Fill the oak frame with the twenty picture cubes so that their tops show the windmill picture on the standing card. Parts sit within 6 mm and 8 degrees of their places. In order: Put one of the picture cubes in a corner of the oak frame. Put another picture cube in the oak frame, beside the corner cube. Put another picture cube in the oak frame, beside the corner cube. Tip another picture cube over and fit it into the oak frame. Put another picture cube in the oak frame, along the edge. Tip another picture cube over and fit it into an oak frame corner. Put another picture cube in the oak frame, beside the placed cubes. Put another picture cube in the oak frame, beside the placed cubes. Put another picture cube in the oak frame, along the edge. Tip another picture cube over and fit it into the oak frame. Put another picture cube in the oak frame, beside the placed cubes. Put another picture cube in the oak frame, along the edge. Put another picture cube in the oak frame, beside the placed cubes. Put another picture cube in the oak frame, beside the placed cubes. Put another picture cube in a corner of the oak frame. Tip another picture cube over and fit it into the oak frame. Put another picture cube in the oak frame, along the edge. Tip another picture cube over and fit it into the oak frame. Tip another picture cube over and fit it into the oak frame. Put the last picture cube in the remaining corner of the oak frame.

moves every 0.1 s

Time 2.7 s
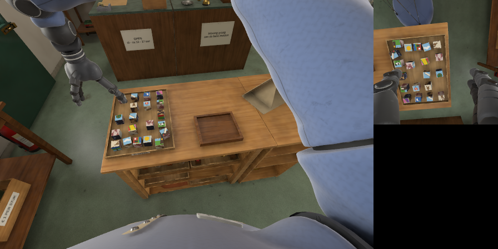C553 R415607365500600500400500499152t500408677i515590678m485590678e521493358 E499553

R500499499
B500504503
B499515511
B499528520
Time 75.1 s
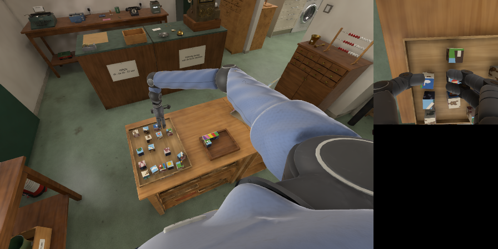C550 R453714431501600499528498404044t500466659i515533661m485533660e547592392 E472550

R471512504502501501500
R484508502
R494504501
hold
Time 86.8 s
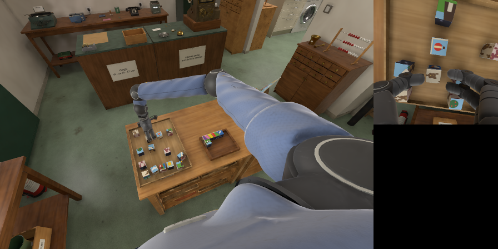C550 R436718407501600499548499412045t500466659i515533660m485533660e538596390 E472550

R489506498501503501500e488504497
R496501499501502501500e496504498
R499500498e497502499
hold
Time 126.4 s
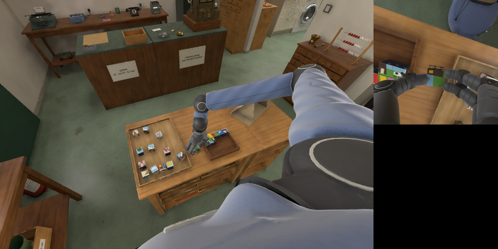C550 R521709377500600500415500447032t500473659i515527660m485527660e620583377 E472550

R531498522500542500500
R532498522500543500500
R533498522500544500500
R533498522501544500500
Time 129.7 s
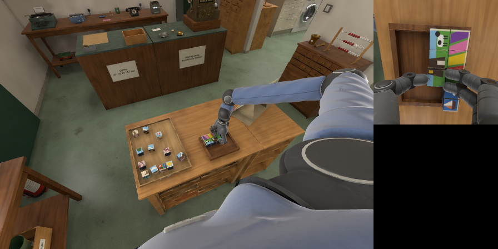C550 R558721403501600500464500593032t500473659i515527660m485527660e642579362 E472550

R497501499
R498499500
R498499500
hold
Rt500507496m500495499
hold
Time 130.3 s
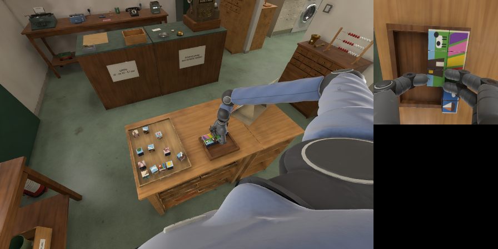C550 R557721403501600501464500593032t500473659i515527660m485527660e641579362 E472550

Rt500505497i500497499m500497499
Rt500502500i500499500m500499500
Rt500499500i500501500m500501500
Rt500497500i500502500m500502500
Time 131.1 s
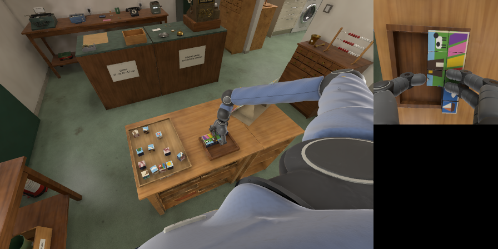C550 R557721403501600501464500593041t500468659i515531659m485531660e641579362 E472550

hold
Rm500503501
hold
R500498498i500501501
R500497498i500500501
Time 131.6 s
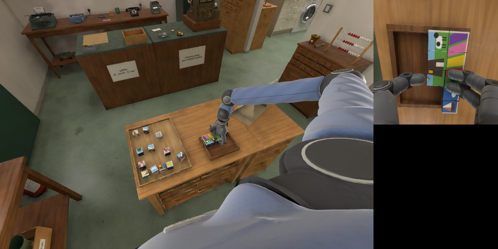C550 R557721403501600501464500593045t500467659i515534659m485534660e642579362 E472550

R500494499i500498500
R499489499t500499500m500499500
R496481497i500498500
R491476495500499500500m500498500
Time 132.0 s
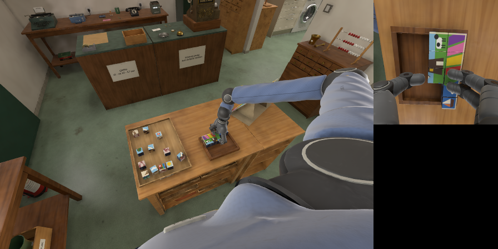C550 R557717402501600501464499593045t500466659i515533660m485534660e643578362 E472550

R481481490
R471490483499498499500
R458496477499497499500e477512516
R449498473500497500500e471514519
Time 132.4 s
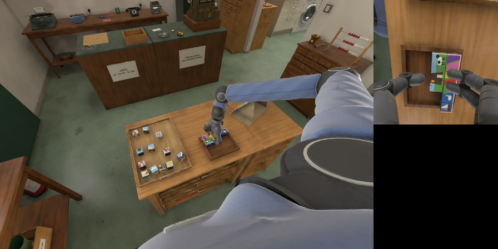C550 R544712396501600500461500592044t500466659i515532660m485533660e637580366 E472550

R444499470500497500500e466517520
R443499469500496500500e461520520
R443499469500496500500e458520520
R442499468499497500500e454520520
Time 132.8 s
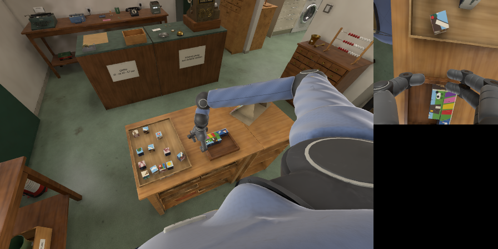C550 R519712383500600501456499590044t500466659i515532660m485533660e620588375 E472550

R443499469499497500500
R444499470500496500500
R443499469500496500500
R443499468500496500500e443516514
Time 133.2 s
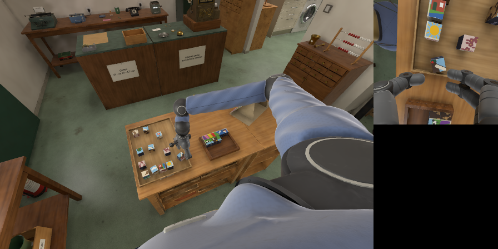C550 R494712370500600500451500587044t500466659i515532660m485533660e597597383 E472550

R443499469500497500500
R444499470500497500500e439507512
R445502470500496500500e432488517
R446506471500496500500e425474518
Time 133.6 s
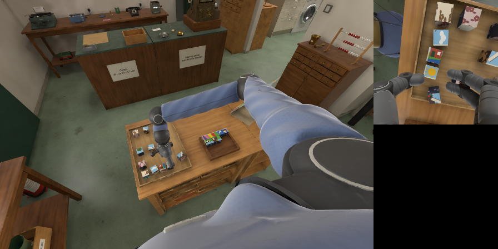C550 R469712356500600500446500584044t500466659i515532660m485533660e567598389 E472550

R454510476e439485509
R464513481500498501500e460504499
R479511486e479510496
R490506492
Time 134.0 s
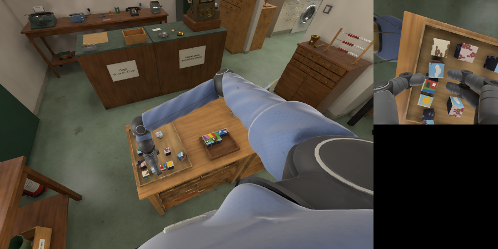C550 R454718348500600500444500583044t500466659i515532660m485533660e547596391 E472550

R496503496
R498501498
R498499499
hold
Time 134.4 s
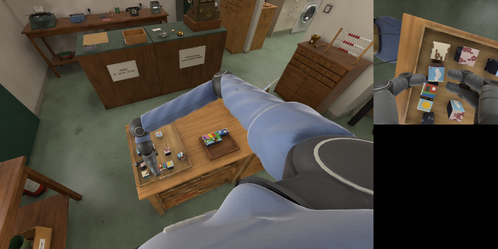C550 R452719347500600500444500583044t500466659i515532660m485533660e545598390 E472550

hold
hold
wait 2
R500499499
hold
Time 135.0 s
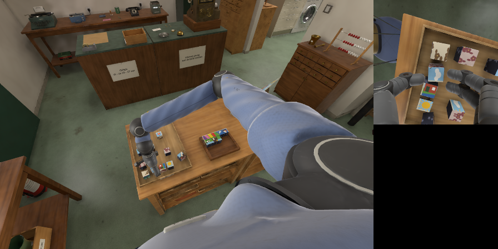C550 R453719347500600500444500583044t500466659i515532660m485533660e545598390 E472550

R500499499
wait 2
R500506499500499499500
R500513500
R500512499
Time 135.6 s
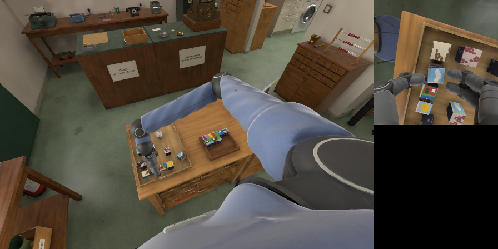C550 R453722348501600500443500582044t500466659i515532660m485533660e545599390 E472550

R500507499500501500500
R500503499
hold
hold
Rt500506500i500496500m500495500
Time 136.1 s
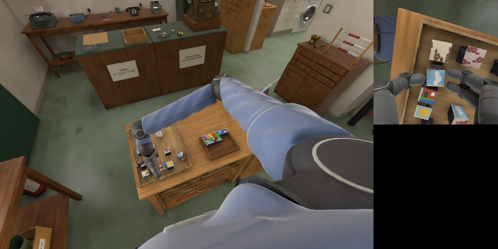C550 R453724348501600500444500583044t500466659i515532660m485533660e545601389 E472550

Rt500512500i500488500m500488500
Rt500503499i500499500m500498499
Rt500501500i500498500m500498500
Rt500500498i500499499m500498499
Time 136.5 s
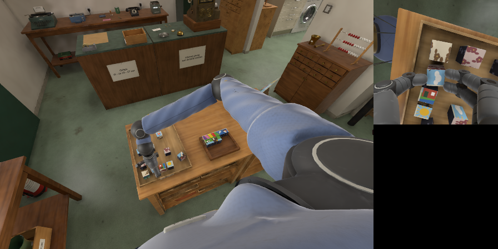C550 R453724348500600500444500583034t500471659i515528660m485528660e545601389 E472550

Rt500502499i500497499m500496499
Rt500501499m500497499
Rt500502499i500497499m500497499
Rt500503499
Ri500498500
R500498498m500497500
R500494498t500504498i500497499
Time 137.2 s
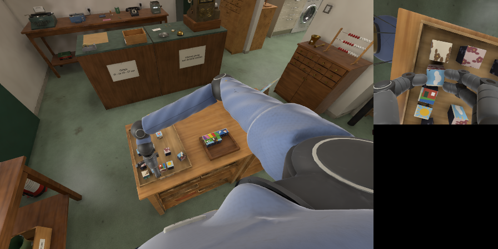C550 R453724348500600500444500583032t500471659i515526660m485526660e545601389 E472550

R500487499t500505498m500496499
R500476500500499500500i500496499m500495498
R502468500500497500500t500506498i500495499e505480508
R510470503500490500500m500494498e508472510
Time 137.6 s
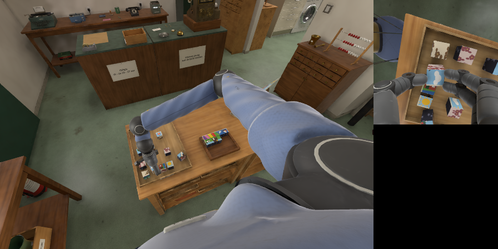C550 R453715348500600500442500581032t500471659i515526660m485526660e546595391 E472550

R519477506500482500500t500507497i500495498e512461513
R530485512500473500500e524464511
R538493515499465499500e537477506
R543498516499462499500e543485502
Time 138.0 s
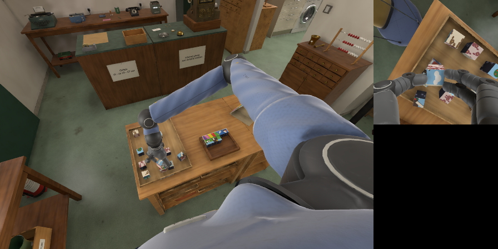C550 R466709353500600500414500552032t500471659i515526660m485526660e557582396 E472550

R542499517500461500500e543483501
R541499516500462500500
R540498515500463499500e547493495
R539498515500464499500e547495493
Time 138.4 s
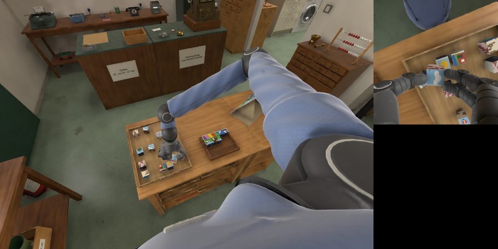C550 R484709361500600500400500496032t500471659i515526660m485526660e575576395 E472550

R540499516500464500500e545490492
R540499516500463500500e543486492
R541499515500463500500e542486490
R539498514500464500500e539484490
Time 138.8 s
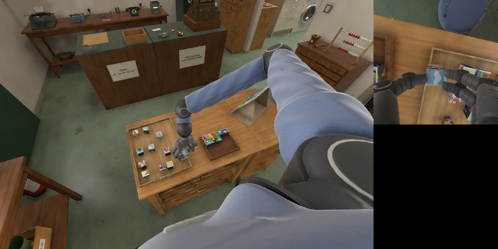C550 R502709368500600500418500443032t500471659i515526660m485526660e594570391 E472550

R539498515501464500500
R538499515501465500500
R539498515500464499500
R539498515500464499500e535488485
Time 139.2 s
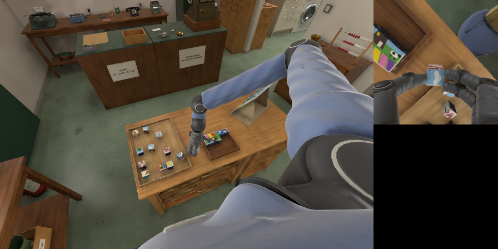C550 R520709375500600500461500408032t500471659i515526660m485526660e611564386 E472550

R539499515500465500500e534487484
R538499515500465500500e535488483
R537498513501466500500e533490482
R533499512501470500500e529496482
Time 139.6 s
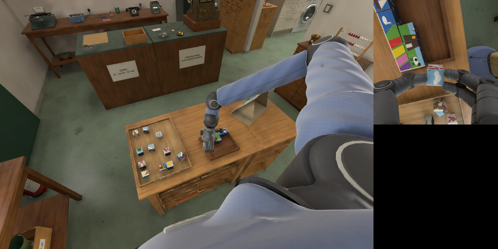C550 R537709382500600500514500401032t500471659i515526660m485526660e625559378 E472550

R524500509501478499500e522501486
R515502505500486499500e513501492
R505501502
R500500500500498500500
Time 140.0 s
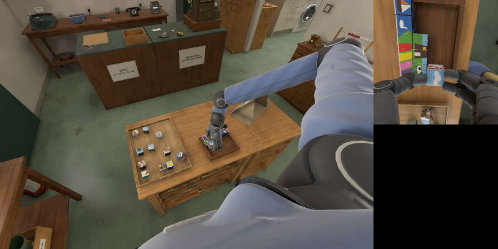C550 R544710386500600500537500407032t500471659i515526660m485526660e631559375 E472550

hold
hold
hold
R500502500
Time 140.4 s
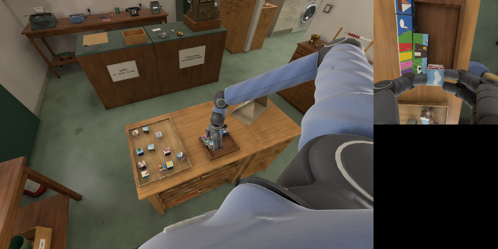C550 R544710386500600500537500407032t500471659i515526660m485526660e631559375 E472550

R499507501
R499513500499500500500
R499516499
R499515499
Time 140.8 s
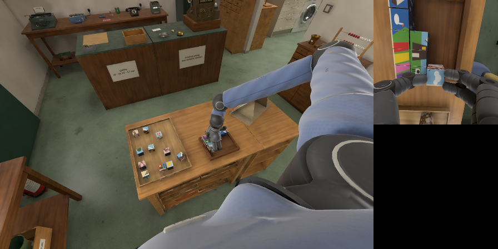C550 R544717386500600498537499407032t500471659i515526660m485526660e629562376 E472550

R500512499
R499509498
R498505499
R497502500
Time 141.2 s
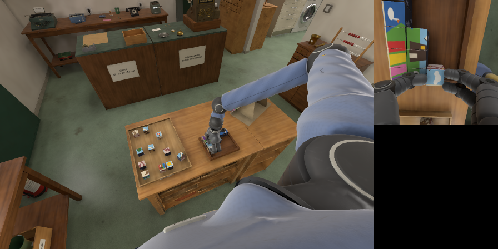C550 R543721386500600499537499407032t500471659i515526660m485526661e627564377 E472550

R497500500
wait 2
Rt500505498i500496499m500495498
Rt500502499i500499499m500498499
Rt500499500i500501500m500501500
Rt500497500i500502500m500502500
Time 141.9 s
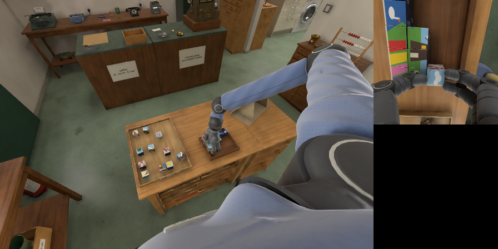C550 R543721387500600499537499407032t500472658i515527660m485526661e626565377 E472550

Rt500496500i500504500m500504500
Rt500494501i500505500m500505500
Rt500494502i500505500m500505500
Rt500494502
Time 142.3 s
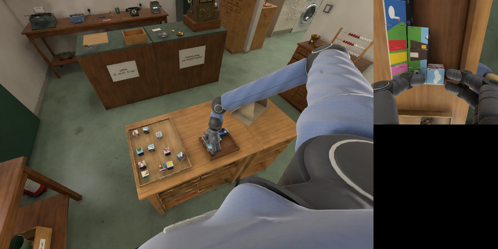C550 R543721387500600499537499407042t500467658i515532660m485531661e626565377 E472550

hold
Rt500496501
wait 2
R499498499
R499494499m500500499
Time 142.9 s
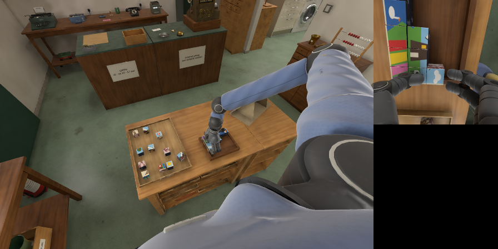C550 R543721387500600499537499407046t500464659i515533660m485533661e626565377 E472550

R499490498e502494500
R498482497500501500500t500502500e503491499
R493477496500503500500
R484481492500507500500t500503499
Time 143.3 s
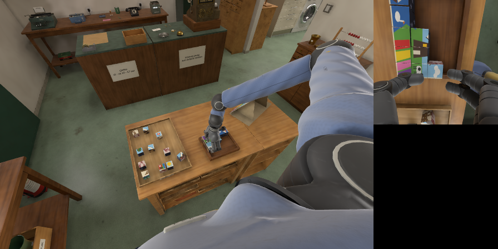C550 R541714386499600499536499407046t500464659i515533660m485532660e628561377 E472550

R473489488500511499500
R460495482500515499500e469507518
R451498478500519500500e461511520
R446499475500522500500e454513521
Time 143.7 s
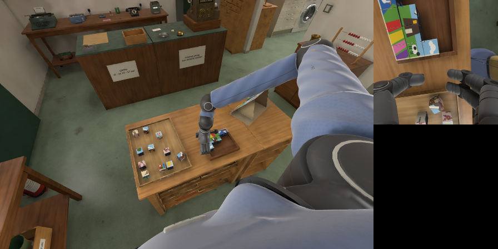C550 R528712380500600499517499401044t500466658i515533660m485532660e615564384 E472550

R444499473500523500500
R443499473500523500500
R442498473500524500500e445517516
R442499473500524500500e442516514
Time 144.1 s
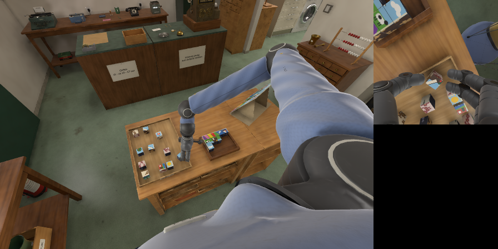C550 R500712367499600500477500403044t500466658i515533660m485532660e591571392 E472550

R443499474500523500500e441517510
R443499474500523500500e443517507
R444499474500523500500e443517504
R443499473500523500500e442517501
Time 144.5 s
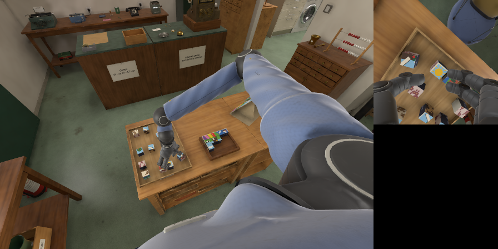C550 R475712356500600500444500417044t500466658i515533660m485532660e564578396 E472550

R443500474500523500500
R445503474500523500500
R448508475500522500500
R456512480501518500500e456519490
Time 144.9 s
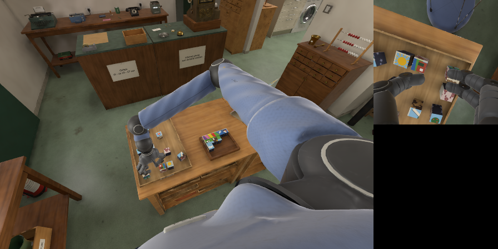C550 R451714345500600499418500442044t500466658i515533660m485532660e538588393 E472550

R467513485501513500500e466516490
R479510490500508501500e482512493
R490506494500504501500
R496502497
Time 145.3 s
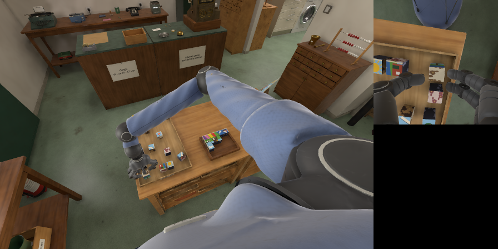C550 R441719341501600500411500455044t500466658i515533660m485532660e528593390 E472550

R498500498
hold
hold
R499507499
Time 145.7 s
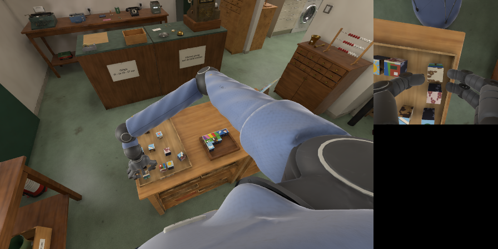C550 R440720341500600500411500454044t500466658i515533660m485532660e527593390 E472550

R499514500
R500512500
R500506499
R500503498
